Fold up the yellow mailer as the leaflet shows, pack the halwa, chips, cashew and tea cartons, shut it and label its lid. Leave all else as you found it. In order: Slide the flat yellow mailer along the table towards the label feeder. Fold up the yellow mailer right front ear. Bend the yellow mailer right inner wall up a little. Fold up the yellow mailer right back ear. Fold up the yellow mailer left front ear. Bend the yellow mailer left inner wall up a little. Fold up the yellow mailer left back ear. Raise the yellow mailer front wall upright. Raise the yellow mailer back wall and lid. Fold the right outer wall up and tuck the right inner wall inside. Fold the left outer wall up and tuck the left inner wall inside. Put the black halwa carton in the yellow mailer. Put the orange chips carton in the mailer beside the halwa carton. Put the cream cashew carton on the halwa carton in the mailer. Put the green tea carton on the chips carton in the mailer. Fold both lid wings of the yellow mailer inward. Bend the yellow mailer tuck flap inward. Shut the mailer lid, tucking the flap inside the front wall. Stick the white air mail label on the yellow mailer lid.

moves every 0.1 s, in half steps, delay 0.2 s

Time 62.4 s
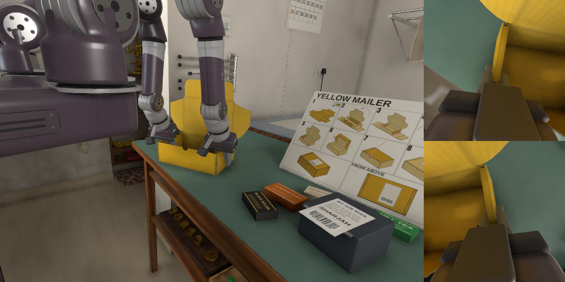C517 R518580439522588543588501453014e494462398 L468580465522588543588500453014e452460439

R524498433499520498500 L543498464501520497500
R526498428497522499500 L550498462501522497500
R525500424498522501500 L552498461500522500500
R524500427498522501500 L552498461499522498500
R523500431498522501500 L549500463501520497500
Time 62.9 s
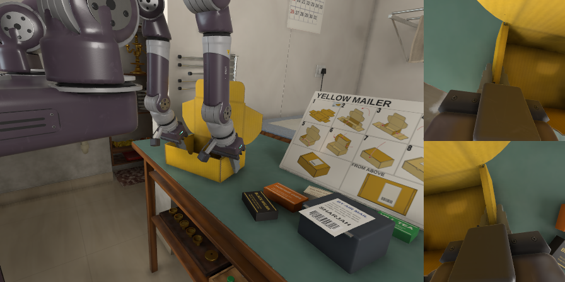C517 R524579421530587539579501438014e499460390 L479580456530588538578501438014e456460431

R518502439498518501500 L542502467501518497500
R515504451498514501500 L535502471499516498500
R508504472498510501500 L520502485
R503502491 L507502496
hold
